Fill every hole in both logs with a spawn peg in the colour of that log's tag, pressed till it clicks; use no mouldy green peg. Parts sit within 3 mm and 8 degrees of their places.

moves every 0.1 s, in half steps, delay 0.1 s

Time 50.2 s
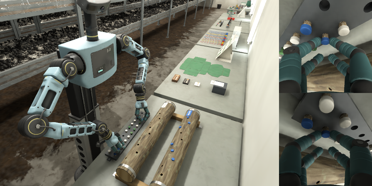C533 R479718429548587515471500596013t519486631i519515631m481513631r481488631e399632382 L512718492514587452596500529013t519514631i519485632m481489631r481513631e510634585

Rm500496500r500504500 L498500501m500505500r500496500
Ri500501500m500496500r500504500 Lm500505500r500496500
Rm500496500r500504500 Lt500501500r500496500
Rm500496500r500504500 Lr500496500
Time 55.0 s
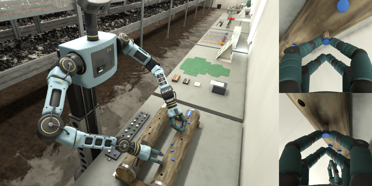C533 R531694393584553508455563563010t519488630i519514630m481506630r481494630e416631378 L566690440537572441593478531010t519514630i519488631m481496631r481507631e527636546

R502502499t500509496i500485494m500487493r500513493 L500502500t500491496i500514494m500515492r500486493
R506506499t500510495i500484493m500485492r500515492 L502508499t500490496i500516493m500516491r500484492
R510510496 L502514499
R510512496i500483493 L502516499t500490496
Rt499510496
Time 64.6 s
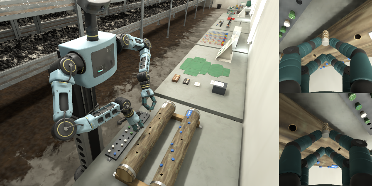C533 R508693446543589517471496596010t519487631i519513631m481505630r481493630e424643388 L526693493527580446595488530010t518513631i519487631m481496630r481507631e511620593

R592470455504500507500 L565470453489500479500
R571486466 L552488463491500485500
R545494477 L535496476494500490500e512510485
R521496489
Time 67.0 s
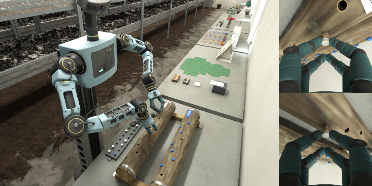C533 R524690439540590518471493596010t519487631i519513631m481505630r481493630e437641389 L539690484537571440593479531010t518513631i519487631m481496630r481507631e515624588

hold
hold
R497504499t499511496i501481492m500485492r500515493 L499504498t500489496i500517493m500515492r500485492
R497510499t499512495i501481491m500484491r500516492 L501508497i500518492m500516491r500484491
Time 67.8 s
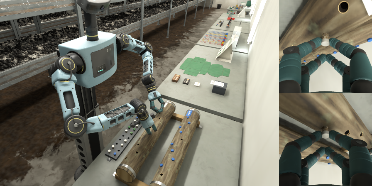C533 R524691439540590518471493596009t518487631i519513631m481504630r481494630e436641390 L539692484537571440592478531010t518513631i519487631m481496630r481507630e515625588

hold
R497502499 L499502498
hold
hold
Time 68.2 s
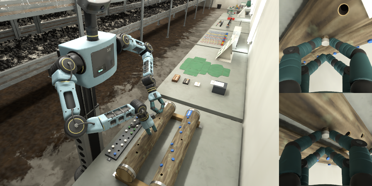C533 R524692439540590518471493596009t518487631i519513631m481504630r481494630e436641390 L539692484537571440593478531010t518513631i519487631m481496630r481507630e515625587

R497500499t500506498i500490496m500492496r500508496 L499500498t500494498i500509497m500508496r500492496
R497496499t500501500i500501500m500501500r500501500 L497498499t499500500i500499500m500501500r500501500
R499488498t500498500i500502500m500502500r500498500 L497488502t500502500i500498500m500498500r500502500
R501480494t500496500i500504500m500504500r500496500 L495478503t500504500i500496500m500496500r500504500
R503476489t500491500i500507500m500512500r500489500 L500470507t501508500i500493500m500486500r500510500
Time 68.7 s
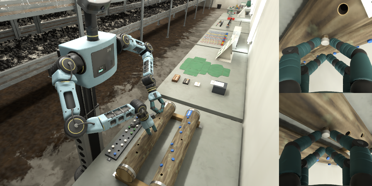C533 R524691439540590518471493596013t518486631i519516631m481507631r481492631e436641390 L539692484537572440593479531014t518514631i519484631m481494631r481509631e515625588

R505476481t500494500i500507499m500512500r500489500 L506470510t501506500i500493500r500510500
R506486475t500498500i500503500m500510500 L515478509t501503500i500498500m500490500
R506496475 L520490509m500495500r500504500
R503510482i500499500r500498500 L517502504
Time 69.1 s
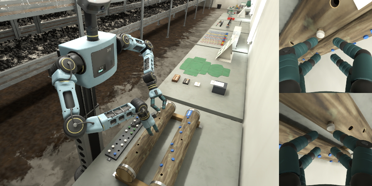C533 R525688436540590519471493596025t518479631i519521631m481519631r481481631e437640389 L541687485537571440593479531026t519521631i519479631m481482631r481519631e515622589

R499516491 L512512500
R496522498 L508520497m500499500
R494526501 L505524497
R496532500 L510530496502500499500
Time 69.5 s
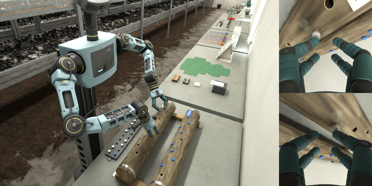C533 R526690434540590519471493596024t518480631i519520630m481520631r481480631e436639388 L542688485536571440593479531024t519521631i519481630m481480631r481520631e515621589

R496538498499498503500 L514534496
L514532496i500497502
Ri500503502 Li500496503
R500526496498500501500i500504503 Li500495504
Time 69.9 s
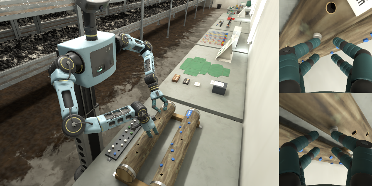C533 R525692435540589520471492595021t518480631i519518629m481520631r481480631e436640389 L542691485536571440593479531021t519521631i519483628m481480631r481520631e515623588

Ri500505504 Li500493504
Li500492505
Ri500506505 Li500491505
R491510501i500507505 L497506502502500499500i500490506
R477484509496500500500 L469484510504500502500i500489506
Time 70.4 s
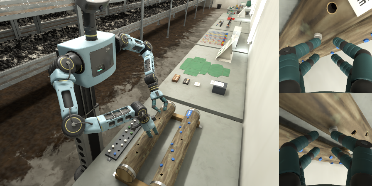C533 R525692435540589520471491595020t518480631i519517629m481520631r481480631e436640389 L542691485536572440593479531020t519521631i519484629m481480631r481520631e515623588

R449478520494500499500i500509504 L432478516507500507500i500488505
R416488531494498494500i500509504 L396488515507500512500i500490503
R389510534495498492500i500501500 L373510515509500515500i500501498
R379534533496500490500i500497498 L367536509510500520500i500505497
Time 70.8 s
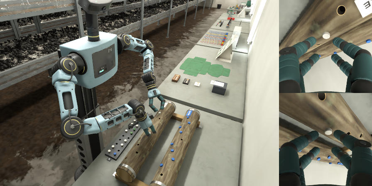C533 R520690437540590518471493596027t518480631i519524634m481520631r481480631e431640387 L535689487533575442594482530030t519521631i519474634m481480631r481520631e514621591

R386554528497500492500 L374556503511500521500
R395570525496500493500 L385570496511500521500i500503499
R403582522497500495500i500499499 L395580497511500521500
R409590521496500493500 L401590500511500521500
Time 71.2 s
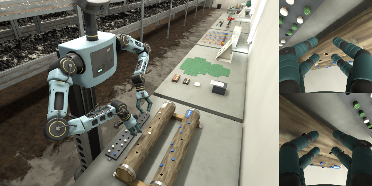C533 R500697442545588516471497596024t518480631i519521632m481520631r481480631e417641385 L513697488524581447595491530026t519521631i519479631m481480631r481520631e511628589

R427582519 L419586503511500517500
R455566514 L450570503507500512500
R480550505 L478550502
R494538501 L496538500
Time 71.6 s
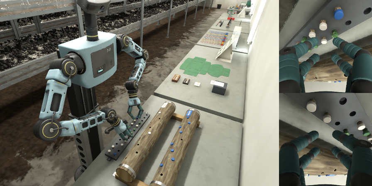C533 R488711445548587515471500596024t518480631i519520631m481520631r481480631e407643388 L499711488516586452595499530025t519521631i519479631m481480631r481520631e507638585

R498532501 L501532502
R500528500 L499528503
R498520501 L497520502
hold
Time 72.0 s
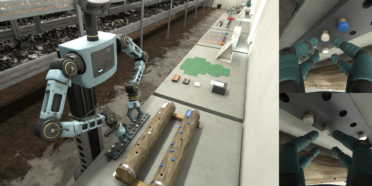C533 R487717446547587515471500596024t518480631i519520631m481520631r481480631e407645389 L499717488515587452595500530025t519521631i519479631m481480631r481520631e506640583

R498504501 L498504501
hold
hold
hold
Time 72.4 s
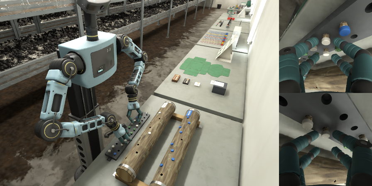C533 R487718446547587515471500596024t518480631i519520631m481520631r481480631e407645390 L499718488515587452596500530025t519521631i519479631m481480631r481520631e506640583

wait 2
Rt500505500i500495500m500496500r500504500 Lt500496500i500506500m500505500r500496500
hold
Rt500505500i500495500m500496500r500504500 Lt500496500i500506500m500505500r500496500
Rt500505500i500495500m500496500r500504500 Lt500496500i500506500m500505500r500496500
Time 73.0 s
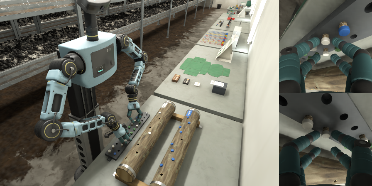C533 R487718445547587515471500596017t518484631i519517631m481518631r481483631e407645390 L499718488515587452596500530018t519518631i519483631m481483631r481517631e506640583

Rt500505500i500495500m500496500r500504500 Lt500496500i500506500m500505500r500496500
Rt501500500i500499500m500496501r500504501 Lt499500500i500501499m500505500r500496500
Rm500496500r500504500 Lt500501500m500505500r500496500
Rm500495500r500505500 Lm500505500r500496500
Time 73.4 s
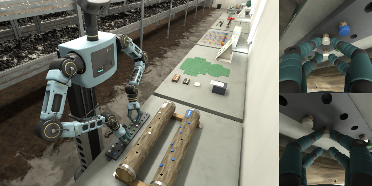C533 R487718445547587515471500596012t518487632i519515632m481513631r481487631e407645390 L499718488515587452596500530013t519515631i519486632m481488631r481513631e506640583

Rm500495500r500505500 Li500501500m500505500r500496500
Rm500495500r500505500 Li500500501m500505500r500496500
Rm500495500r500505500 Lr500496500
Rt499504499i500494498m500497499r500503499 Lr500495500
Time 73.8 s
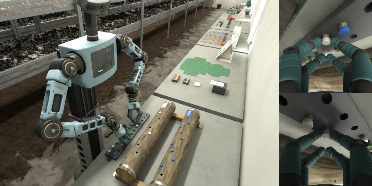C533 R487718445547587515471500596013t519485631i519515632m481508631r481492631e407645390 L499718488515587452596500530014t519516631i519486631m481494631r481509631e506640583

Rt499507498i500489496m500492496r500508496 Lt500496499i500506498m500505498r500496498
Rt500510496i500484494m500488493r500512493 Lt500492497i500512495m500511494r500491495
Ri500485494 Lt500490496i500516493m500515492r500487493
Rt500510496i500484494m500488494r500512494
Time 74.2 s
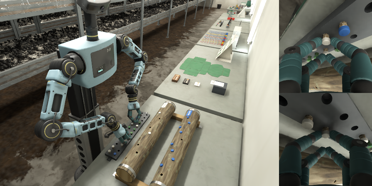C533 R487718445547587515471500596010t518487631i519514631m481506631r481494631e407645390 L499718488515587452596500530011t519515631i519487631m481495631r481507631e506640583

R498496501 L498496501
R498488501 L498488501
R498472501 L498472501
R498452501 L498452501
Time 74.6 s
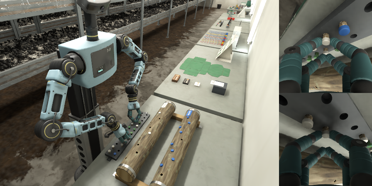C533 R487718445547587515471500596010t518487631i519513632m481506630r481495630e407645390 L499718488515587452596500530010t519514630i519488631m481496631r481507631e506640583

R502436499496500490500 L509434504495500492500
R506430494488500477500 L528422511489500479500
R511432491482500464500 L550422521481500465500
R514434489476500458500 L567430532478500457500
